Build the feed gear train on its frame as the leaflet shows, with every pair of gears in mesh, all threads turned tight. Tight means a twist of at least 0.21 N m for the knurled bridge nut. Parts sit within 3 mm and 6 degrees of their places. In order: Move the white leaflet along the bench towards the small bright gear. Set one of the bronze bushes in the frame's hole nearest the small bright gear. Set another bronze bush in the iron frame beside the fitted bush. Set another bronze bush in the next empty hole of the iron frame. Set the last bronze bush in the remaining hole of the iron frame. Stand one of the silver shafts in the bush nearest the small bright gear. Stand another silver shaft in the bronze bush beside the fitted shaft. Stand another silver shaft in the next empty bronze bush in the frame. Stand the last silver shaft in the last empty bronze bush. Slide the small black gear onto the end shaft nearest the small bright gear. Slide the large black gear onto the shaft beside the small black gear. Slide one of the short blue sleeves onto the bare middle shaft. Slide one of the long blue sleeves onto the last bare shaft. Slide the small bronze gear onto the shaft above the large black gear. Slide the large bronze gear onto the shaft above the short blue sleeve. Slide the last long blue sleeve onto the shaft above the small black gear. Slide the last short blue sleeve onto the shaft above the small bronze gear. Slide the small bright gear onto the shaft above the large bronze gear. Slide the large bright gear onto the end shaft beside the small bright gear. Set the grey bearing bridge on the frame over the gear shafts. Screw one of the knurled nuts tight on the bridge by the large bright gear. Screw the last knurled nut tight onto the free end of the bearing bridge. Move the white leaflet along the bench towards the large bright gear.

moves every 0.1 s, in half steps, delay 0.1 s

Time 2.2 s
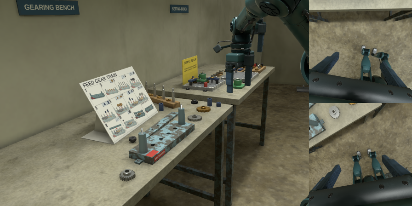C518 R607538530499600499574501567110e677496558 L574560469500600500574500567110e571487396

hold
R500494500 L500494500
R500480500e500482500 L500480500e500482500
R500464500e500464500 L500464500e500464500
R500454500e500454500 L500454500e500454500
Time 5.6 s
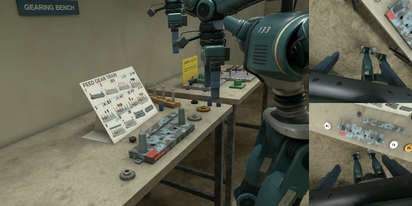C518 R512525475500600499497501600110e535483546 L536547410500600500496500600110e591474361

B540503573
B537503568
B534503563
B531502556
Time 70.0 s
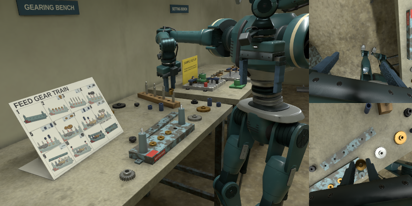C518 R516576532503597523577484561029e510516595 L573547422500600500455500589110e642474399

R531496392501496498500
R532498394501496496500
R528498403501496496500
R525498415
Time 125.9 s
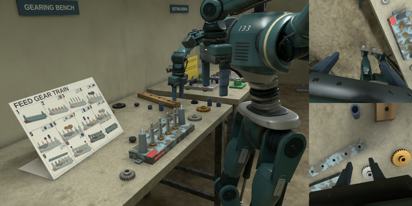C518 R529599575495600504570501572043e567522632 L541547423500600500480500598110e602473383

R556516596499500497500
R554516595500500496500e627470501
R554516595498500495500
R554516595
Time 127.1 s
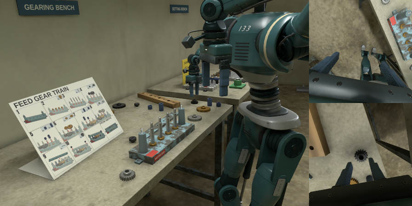C518 R554610620500600500570500572043e613507628 L541547423500600500480500598110e602473383

hold
hold
R499518502
R499536504
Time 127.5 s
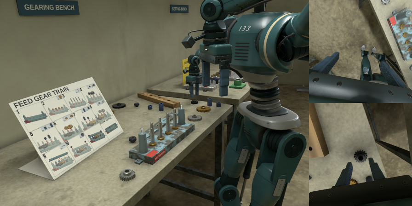C518 R554611620500600500570500572043e612507628 L541547423500600500480500598110e602473383

R499540504
R499534502
R500520500
hold
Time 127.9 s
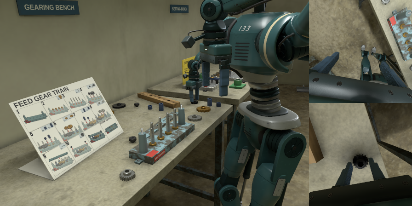C518 R554618621500600500570500572043e607510630 L541547423500600500480500598110e602473383

hold
R502500501500500500460
R502500501500500500460
R500500500500500500460
R500500500500500500466
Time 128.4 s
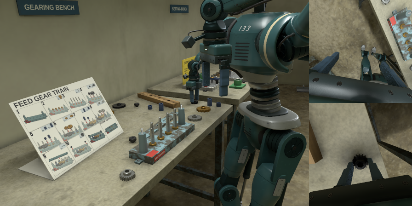C518 R554618621500600500570500572028e607510630 L541547423500600500480500598110e602473383

hold
R500500500
R500496500
R500478500e516498493
R498458495e526490489
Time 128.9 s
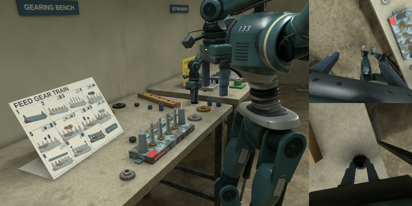C518 R554617621500600501570500572027e608509629 L541547423500600500480500598110e602473383

R486444475e523488490
R476440454
R461452430500502500500
R452470416
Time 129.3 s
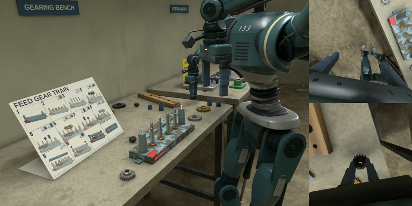C518 R549605611500600501570500571027e610508629 L541547423500600500480500598110e602473383

R447480407500502500500
R447482407e419536524
R447482407500502500500e410542520
R447482407
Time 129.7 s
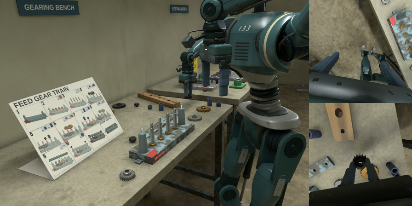C518 R540601594500600501571499570027e592515634 L541547423500600500480500598110e602473383

R449482406498502499500
R447480407497504501500
R447480407
R447480407500502500500
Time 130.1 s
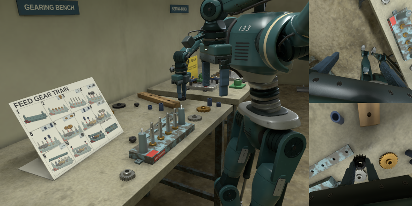C518 R529597574500600500572500569027e567522632 L541547423500600500480500598110e602473383

R449482408500502500500
R449482408500502500500
R449480406500502500500e389512438
R452478405499502502500e398506431
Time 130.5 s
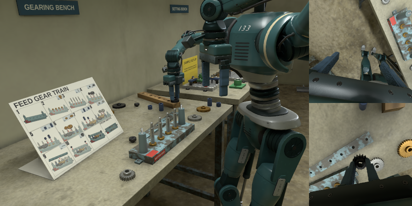C518 R516593551501600500574499568027e541526621 L541547423500600500480500598110e602473383

R457478403499502502500e407498426
R460478402
R460476400500502500500
R465476400500504500500
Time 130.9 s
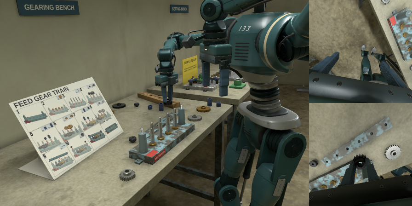C518 R509589532500600500574500567027e523526603 L541547423500600500480500598110e602473383

R469476399497504501500
R472474398
R473474396499502502500
R470474397500504500500
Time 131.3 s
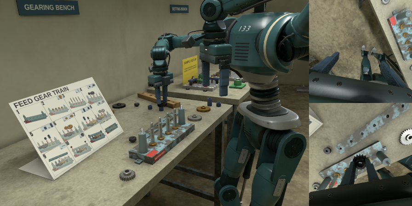C518 R503583510500600500576500565027e511525583 L541547423500600500480500598110e602473383

R470474397
R472474398497502501500
R472474398499502502500
R472480403499504502500
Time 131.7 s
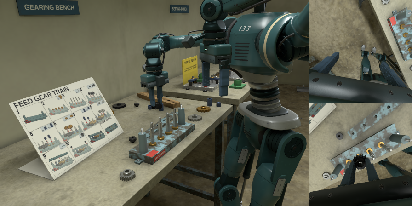C518 R496577485501600500578500563027e507523560 L541547423500600500480500598110e602473383

R478504420
R483530441
R490540470
R496534490
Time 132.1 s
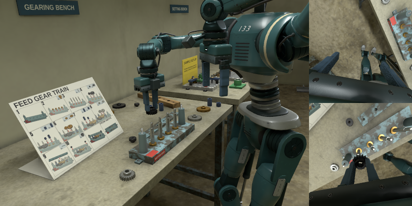C518 R493581472500600500579500562027e507525547 L541547423500600500480500598110e602473383

R498520499
hold
hold
hold
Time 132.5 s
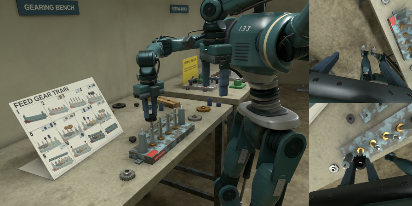C518 R492584472500600499579500562027e508526546 L541547423500600500480500598110e602473383

R499504502
R499512502499500497500
R499524502
R500532500
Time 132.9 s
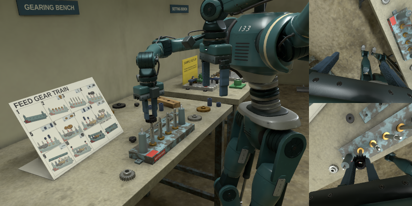C518 R492587472501600499579500562027e508528547 L541547423500600500480500598110e602473383

R502530501
R500522500
R500516500
R501512498
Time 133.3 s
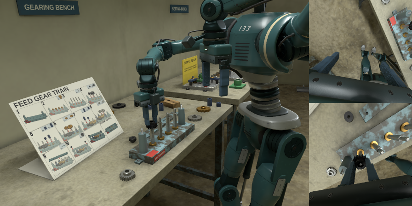C518 R492592472501600499578500562027e508530546 L541547423500600500480500598110e602473383

R500506500
hold
hold
hold
R500520500
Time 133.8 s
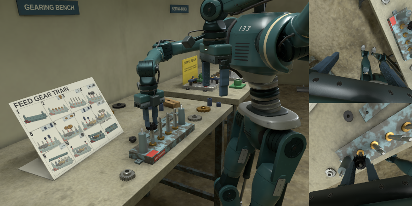C518 R492593472501600499578500562027e508531546 L541547423500600500480500598110e602473383

R500542500
R500556500
R501556498
R500548500
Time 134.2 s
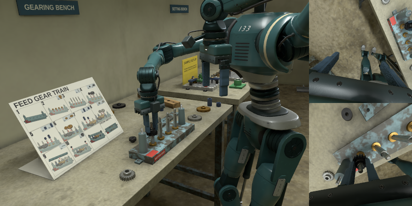C518 R492602472501600499579500562027e509536545 L541547423500600500480500598110e602473383

R502534501
R500518500
R500508500500500500513
hold
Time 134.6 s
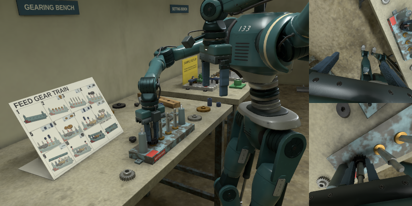C518 R492609472501600499579500562027e510539545 L541547423500600500480500598110e602473383

hold
hold
R500496500
R500480500
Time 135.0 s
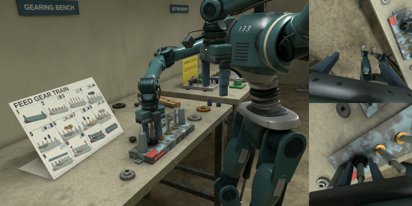C518 R492609472501600499579500562040e510539545 L541547423500600500480500598110e602473383

R500458500
R500430500
R499412504
R490412526501498503500
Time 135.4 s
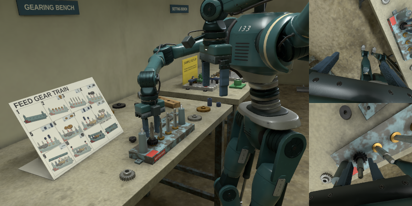C518 R492597472501600499578500562040e508532547 L541547423500600500480500598110e602473383

R480432555505496504504
R471466583507496505500
R464498600506496507500
R461514607506494507500
